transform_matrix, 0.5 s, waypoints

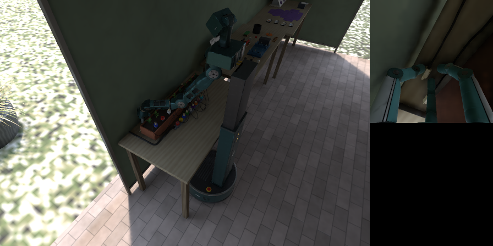R 573 211 836, 4 0 -100, -100 0 -4, 30, tips 0 -24 152, 20 12 152, -20 11 152. Base. Camera -396 1081 2154, 37 -57 -73, -85 -53 -1
matrix: -0.001 -0.999 0.041 0.573 -1.000 0.001 -0.001 0.211 0.001 -0.041 -0.999 0.836; gripper: 0.030; thumb: 0.000 -0.024 0.152; index: 0.020 0.012 0.152; middle: -0.020 0.011 0.152
base: 0.000 0.000 0.000

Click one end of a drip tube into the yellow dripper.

matrix: -0.001 -1.000 0.003 0.571 -1.000 0.001 0.002 0.211 -0.002 -0.003 -1.000 0.834; gripper: 0.029; thumb: 0.000 -0.025 0.152; index: 0.018 0.010 0.152; middle: -0.018 0.010 0.153
base: 0.000 0.000 0.001
